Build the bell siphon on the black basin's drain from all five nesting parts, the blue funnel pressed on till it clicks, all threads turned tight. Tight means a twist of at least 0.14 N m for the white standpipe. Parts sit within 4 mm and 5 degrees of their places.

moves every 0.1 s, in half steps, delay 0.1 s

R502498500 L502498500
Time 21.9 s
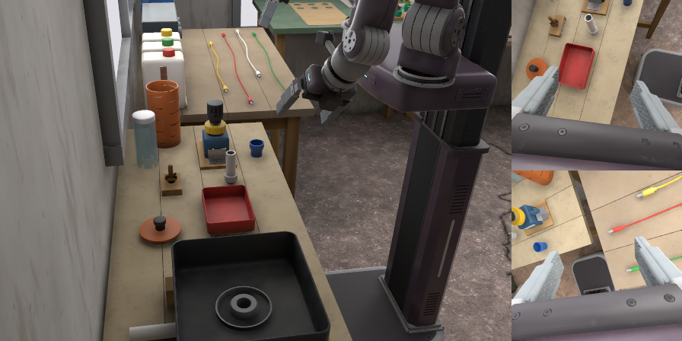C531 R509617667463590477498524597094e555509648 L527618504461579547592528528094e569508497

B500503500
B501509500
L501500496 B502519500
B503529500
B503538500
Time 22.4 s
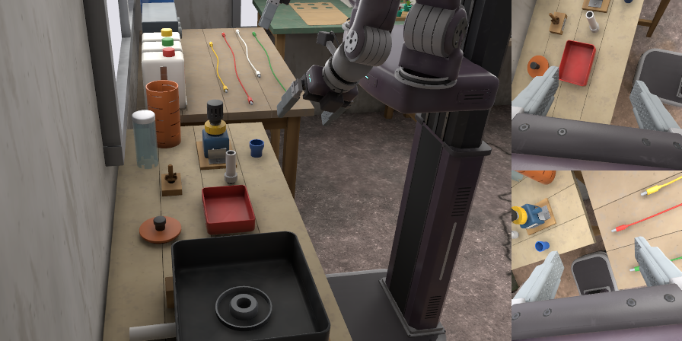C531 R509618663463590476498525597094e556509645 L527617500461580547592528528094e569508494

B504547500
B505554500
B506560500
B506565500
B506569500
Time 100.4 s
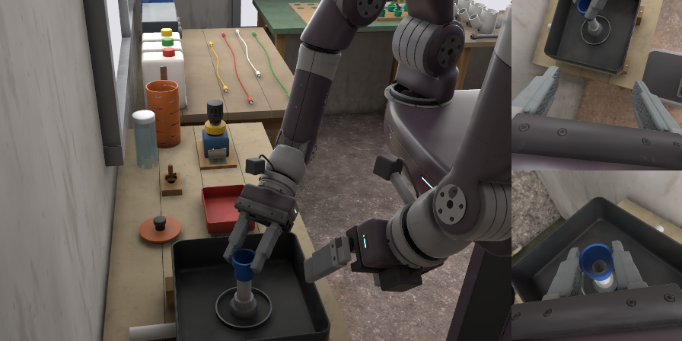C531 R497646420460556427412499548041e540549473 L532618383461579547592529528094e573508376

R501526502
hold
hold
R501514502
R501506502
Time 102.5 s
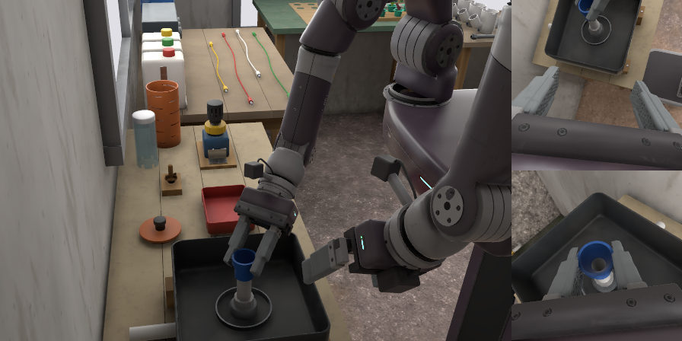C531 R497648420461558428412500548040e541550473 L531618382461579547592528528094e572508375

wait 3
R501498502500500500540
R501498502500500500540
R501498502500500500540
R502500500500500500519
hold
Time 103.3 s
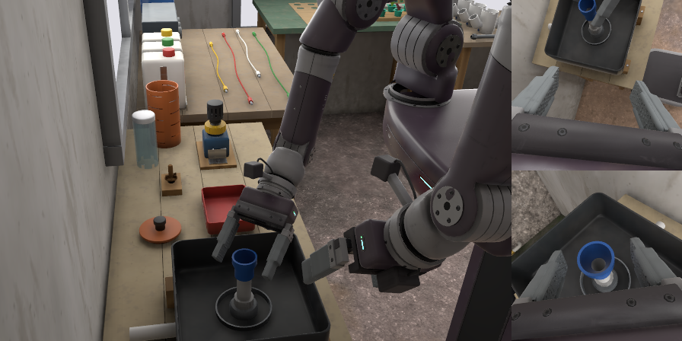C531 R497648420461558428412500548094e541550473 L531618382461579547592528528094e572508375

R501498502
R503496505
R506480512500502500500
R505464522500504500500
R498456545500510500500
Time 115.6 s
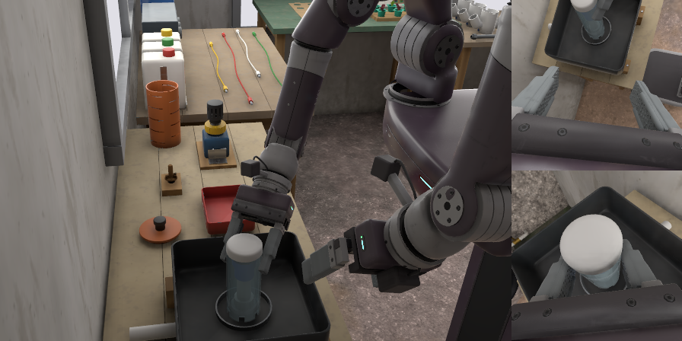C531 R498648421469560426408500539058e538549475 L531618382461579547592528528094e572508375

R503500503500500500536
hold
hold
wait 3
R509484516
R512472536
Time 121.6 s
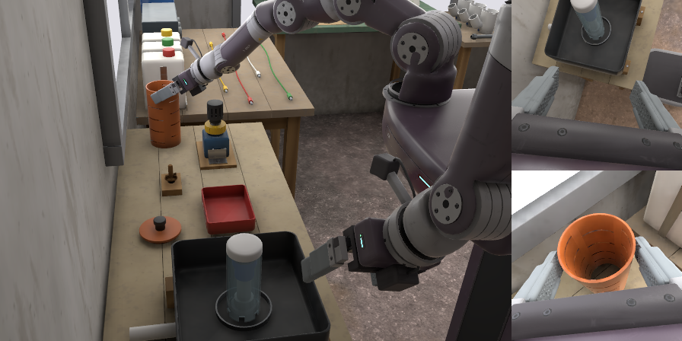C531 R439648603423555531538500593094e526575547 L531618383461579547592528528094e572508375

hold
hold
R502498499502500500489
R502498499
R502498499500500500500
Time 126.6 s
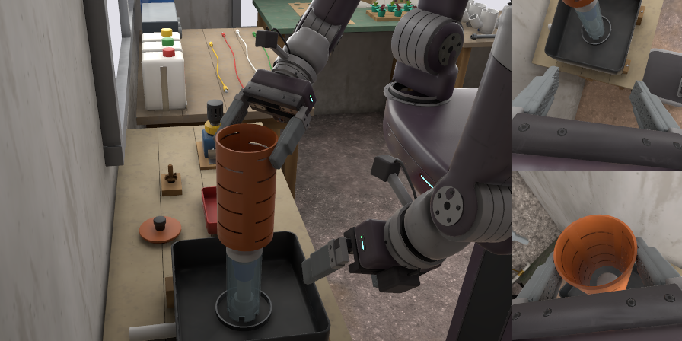C531 R498594421452555432418500557090e565511486 L531618382461579547592528528094e573508376

hold
R501498504
R501498506
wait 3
R502516500
R502536499e472512481 Le502500500
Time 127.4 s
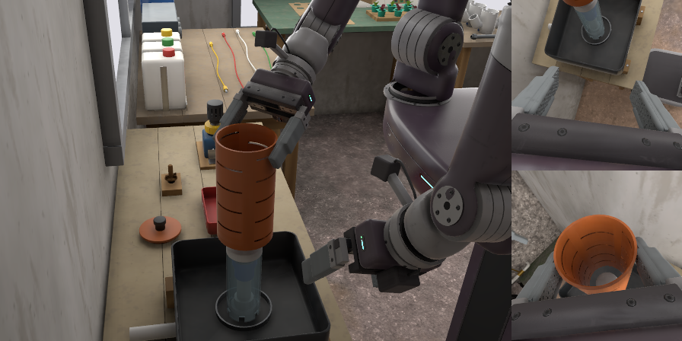C531 R498594422452555432418500557090e564511486 L531618382461579547592528528094e573508376

R502558500500498500500e455522471
R502570500
R501580502
R503584503
R505582505
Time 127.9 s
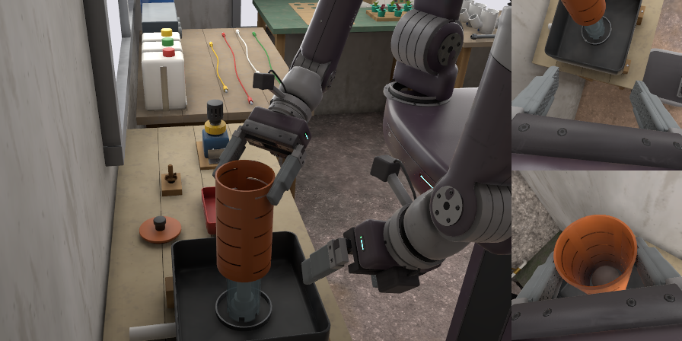C531 R497612421453555431417500556090e555518480 L531618382461579547592528528094e573508376

R505578503
R503570503
R503560503e482552488 Le498500500
R503550505e495548497 Le496500499
R503538505e500540500 Le497500497
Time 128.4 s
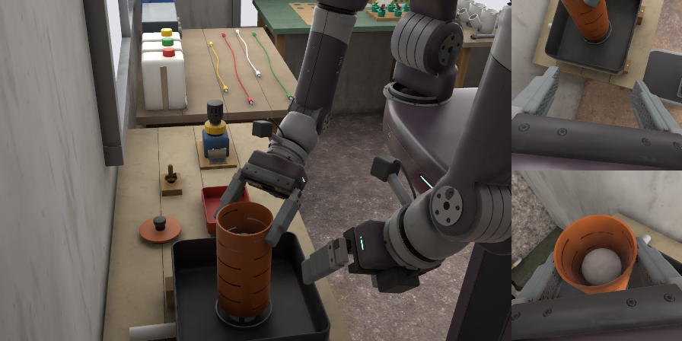C531 R498631421453555431417500556090e545533474 L531618382461579547592528528094e573508376

R503526503e498526500
R503518503e500520500 Le500502500
Re500510500
R501502502
hold
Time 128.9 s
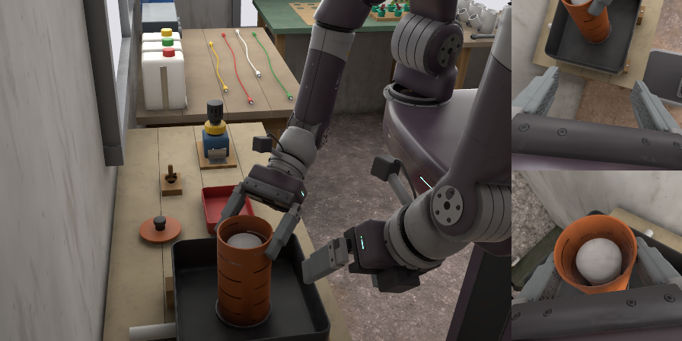C531 R498637421453554431417500556090e545540474 L531618382461579547592528528094e573508376

hold
R501498502500500500500
hold
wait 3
R502498500500500500510
hold
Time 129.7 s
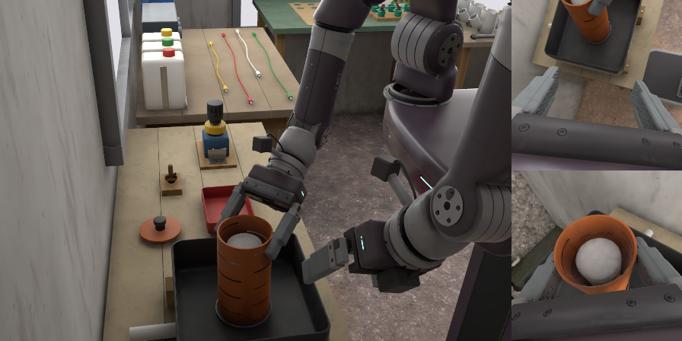C531 R498637421453554431417500556090e545540474 L531618382461579547592528528094e573508376

hold
hold
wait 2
R510490517
R521478532
R528466549502504499500e533466534
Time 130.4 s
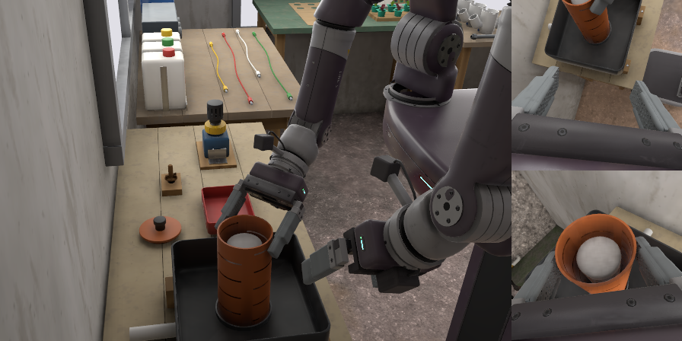C531 R499636423453555431417500556094e545539474 L531618382461579547592528528094e573508376

R524462563502508499500
R505478583500514498500
R479502598500520498500
R459522599500524498500
R447534596502526499500
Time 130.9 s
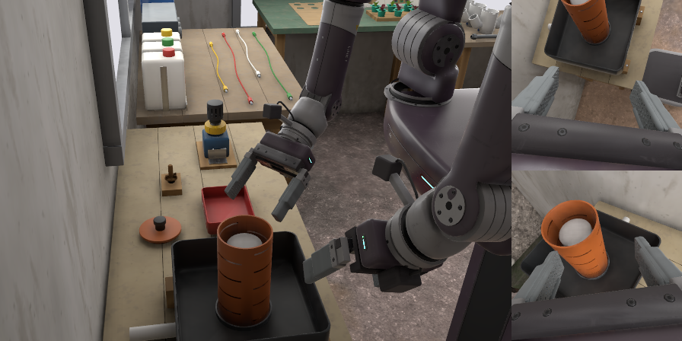C531 R500631443446556437424500565094e550532485 L532618382461579547592528528094e572508375

R443540594502526499500
R442544591502526499500e469540536 Le500500498
R440548589502526499500
R441548587502526499500
R439550584502526499500
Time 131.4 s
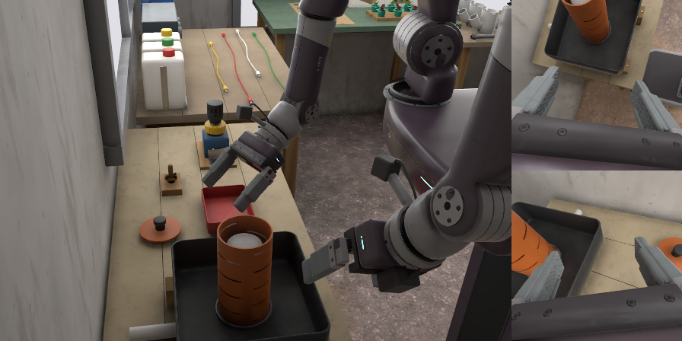C531 R485642466435558450440501580094e542541494 L531618382461579547592528528094e572508375

R438552582504528499500
R439554578504528499500
R442552575502526499500
R445550567502524499500
R452546559502520499500
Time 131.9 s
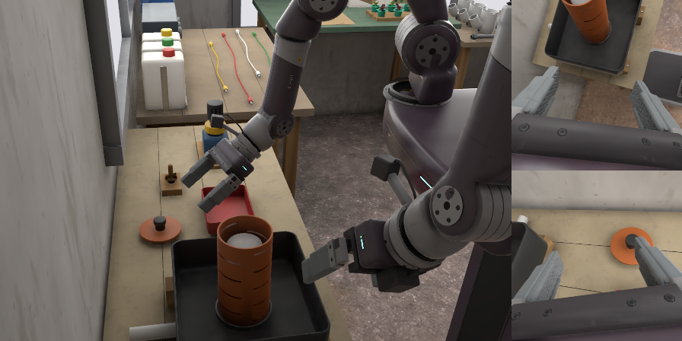C531 R469656485427559466459501591094e533554502 L531618382461579547592528528094e572508375

R458540548502518499500
R464536539502516499500
R471532526502514500500
R478526515502510500500
R488514509
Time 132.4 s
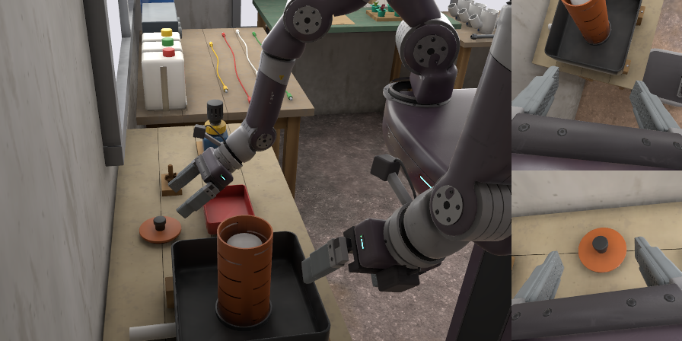C531 R460666495424560477471500596094e527565505 L531618382461579547592528528094e573508375

hold
R501500502500502500500
R502498500
hold
R500500498500500500460
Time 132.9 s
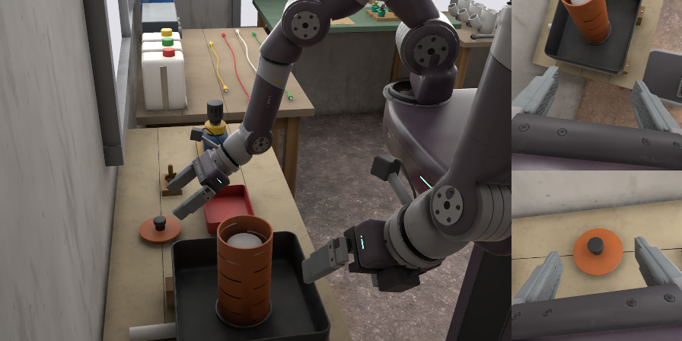C531 R458667496423561479473500596094e526567505 L531618382461579547592528528094e572508375

R491510494
R480520489
R472530487
R470536489
R473534492
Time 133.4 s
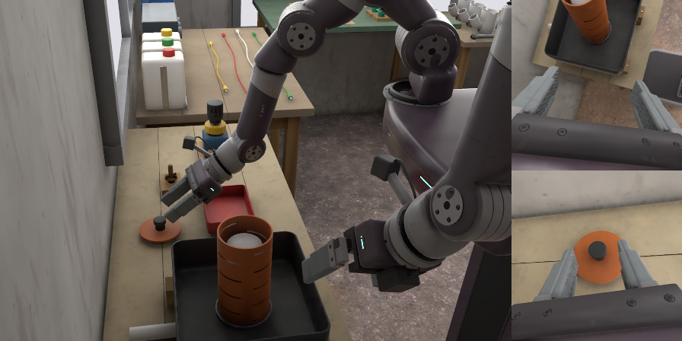C531 R454673494423561479473500596054e524572503 L531618382461579547592528528094e572508375

R479530493
R484522496
R490518498
R494508499
hold
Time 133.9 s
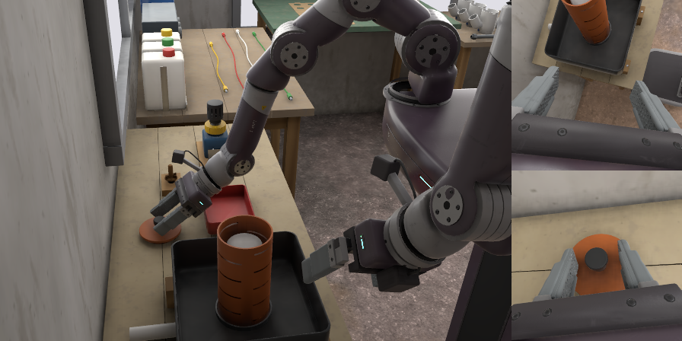C531 R449680492423561479473500596054e522581502 L531618382461579547592528528094e573508375

hold
hold
hold
R502498500500500500467
hold
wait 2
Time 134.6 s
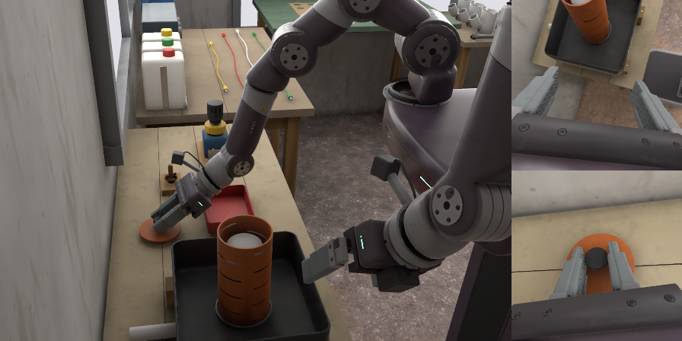C531 R448680492423561479473500596027e521582502 L531618382461579547592528528094e573508375

R502494500
R502480500500498500500
R503460497500496502500
R512440484500492500500
R523426470500486500500
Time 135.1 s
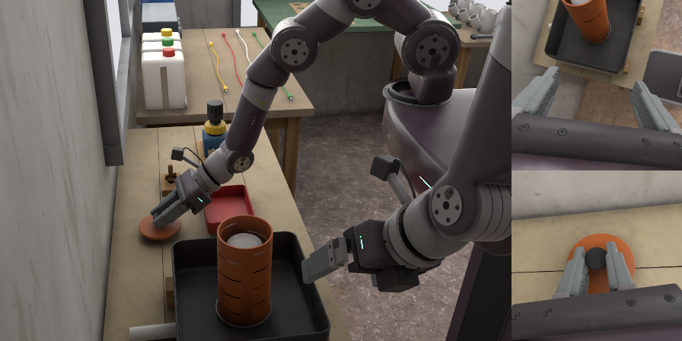C531 R448676492424561478472499596027e522578502 L531618382461579547592528528094e573508375

R533416454500482500500
R540412442498480500500
R544412432498480500500
R547416429498478500500
R550420427500478500500
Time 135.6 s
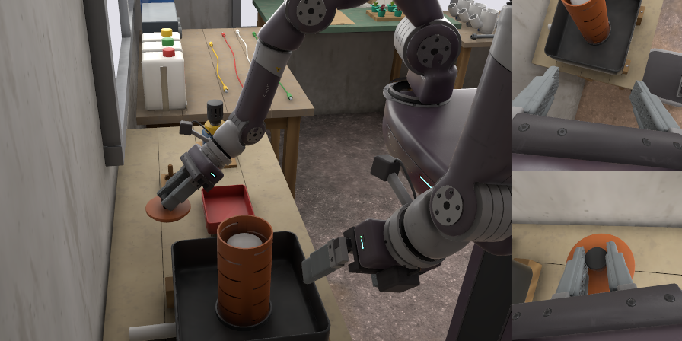C531 R457655480428561468459499591027e528557498 L531618382461579547592528528094e572508375

R550424427500478500500
R553424424498478500500
R554426424498478500500
R555430422498478500500
R557432421498478500500
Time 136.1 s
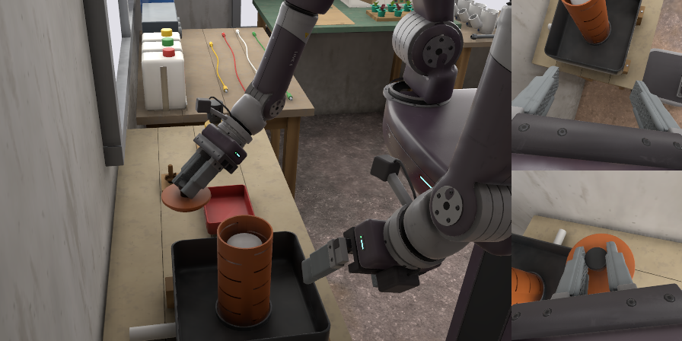C531 R469636461435561455443499582027e539539491 L531618382461579547592528528094e572508375

R558434419498478500500
R560436417500478500500
R561442416500478500500
R560448417498478500500e532458477 Le502500500
R557462423498480500500e524470477
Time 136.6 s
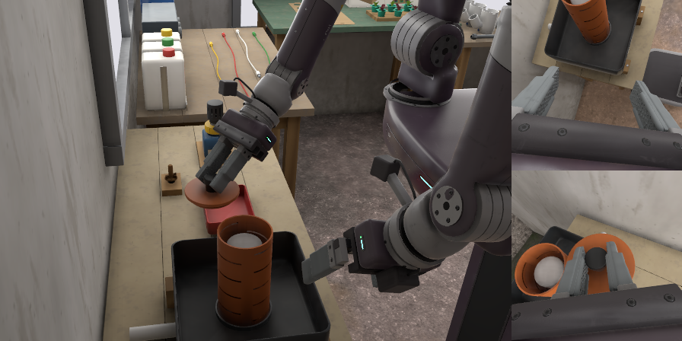C531 R484620439444561444429499570027e552526485 L531618382461579547592528528094e572508375

R554478428498482500500e520484478
R545498441498484500500
R535516455498488500500
R523528472500490500500
R513530487500492500500
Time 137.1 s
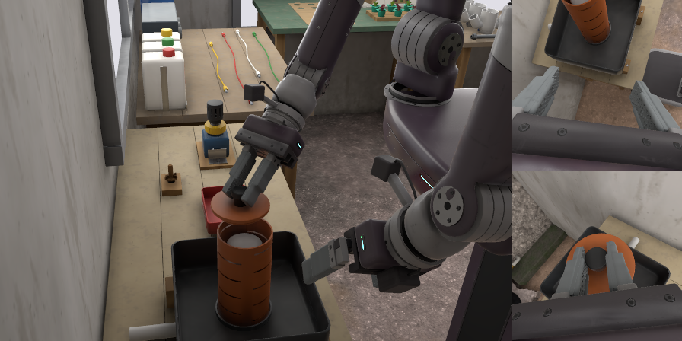C531 R495616422452561436420500560027e555524480 L531618382461579547592528528094e572508375

R505518497
hold
hold
hold
R503506503
R503514505
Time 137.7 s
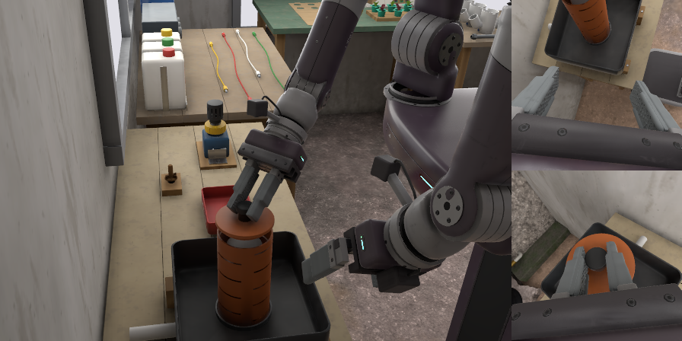C531 R497621420455561435418500557027e553526478 L531618382461579547592528528094e572508375

R501520504
R501520502
R501516502
R501510502
hold
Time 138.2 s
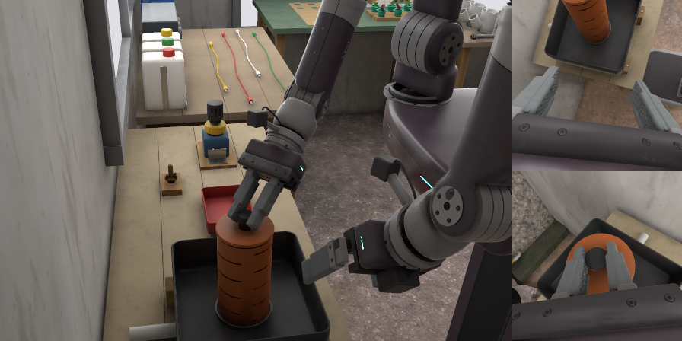C531 R497625420455561435418500557027e551530477 L531618382461579547592528528094e572508375

hold
R503500503500500500540
R503500503500500500540
R502500500500500500540
R502498500500500500529
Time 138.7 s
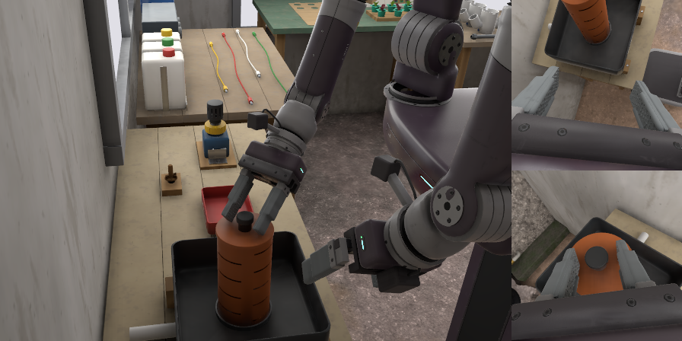C531 R497626421455561435418500557065e551530477 L531618382461579547592528528094e572508375

R501498502
hold
R501496502
R506484510
R510470517
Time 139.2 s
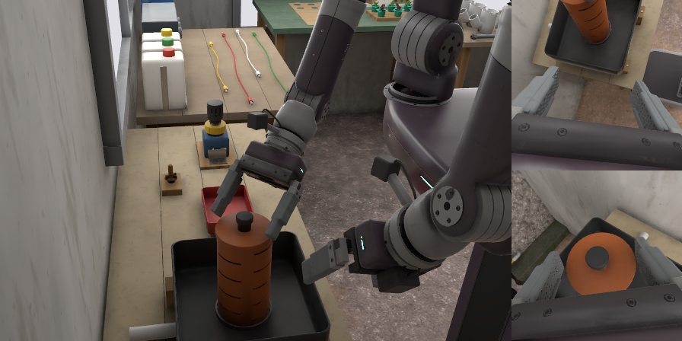C531 R497626421455561435418500557094e551530477 L531618382461579547592528528094e572508375

R518452527
R526440537e528442529 Le502500500
R531430544
R532428548
R532434548
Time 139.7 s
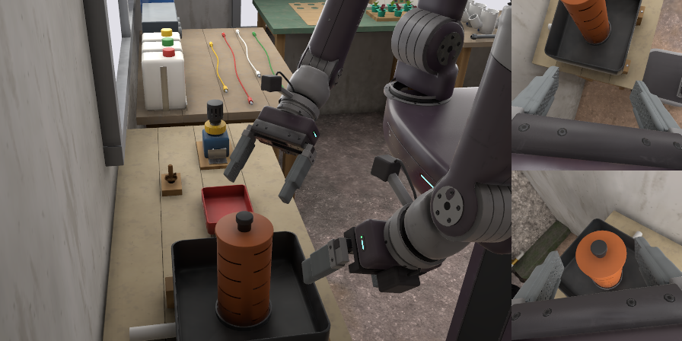C531 R503612429454561435418500557094e558519483 L531618382461579547592528528094e572508375

R529444544
R524456536
R518466527
R511480515
hold
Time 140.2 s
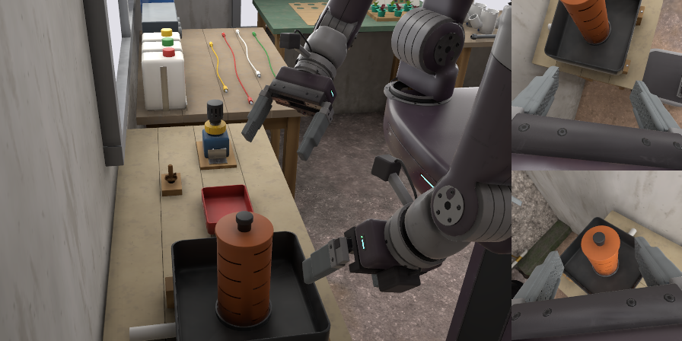C531 R509600438455561435418500557094e570507492 L531618382461579547592528528094e572508375

hold
hold
hold
R501498502
hold
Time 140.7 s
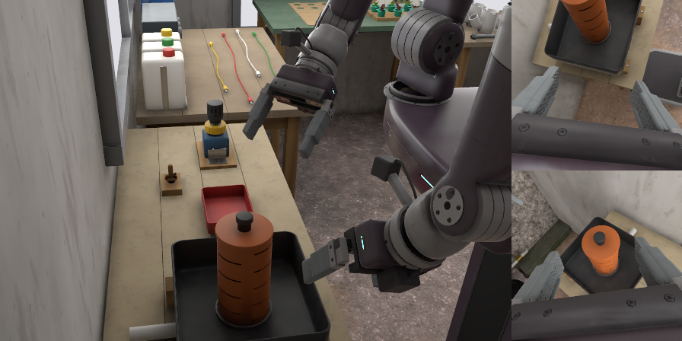C531 R509600438455561435418500557094e570507492 L531618382461579547592528528094e573508375

hold
hold
hold
hold
hold
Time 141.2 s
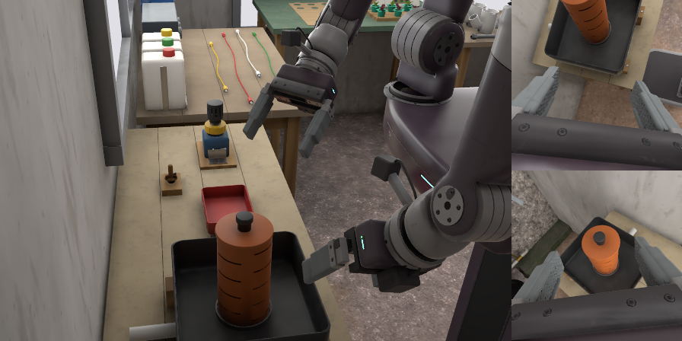C531 R509599439455561435418500557094e570507492 L531618382461579547592528528094e573508375

done
